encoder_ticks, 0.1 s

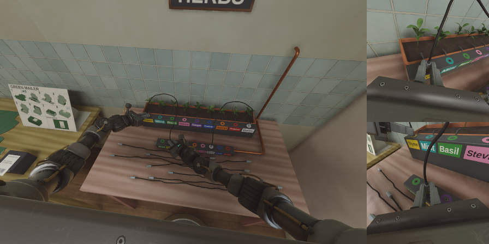R joints 29 -1 -71 58 7 -14 33, 561 139 54, 63 62 -46, 70 -71 0, 11. L joints 29 31 -27 59 -30 1 30, 699 320 118, 76 -45 -46, -51 -86 0, 11. Torso joints 932. Base. Camera 127 10 802, 62 8 -78, 12 -99 0
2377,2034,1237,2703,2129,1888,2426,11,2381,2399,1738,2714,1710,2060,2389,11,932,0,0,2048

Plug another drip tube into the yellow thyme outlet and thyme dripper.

2373,2034,1235,2705,2142,1887,2421,28,2380,2401,1739,2718,1709,2058,2391,28,933,0,0,2048
